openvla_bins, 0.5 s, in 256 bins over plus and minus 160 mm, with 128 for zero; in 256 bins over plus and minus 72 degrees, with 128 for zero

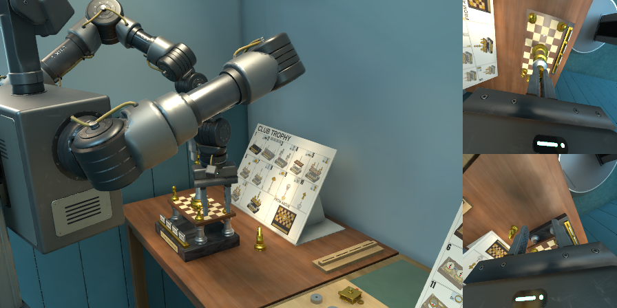R -38 143 1233, 5 95 30, -98 10 -18, 47. L -102 5 1381, 4 95 30, -87 18 -46, 5. Base. Camera 674, -4 -95 -30

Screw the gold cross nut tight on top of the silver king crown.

128 128 128 128 128 128 109 129 128 127 127 109 122 77 128 128 128
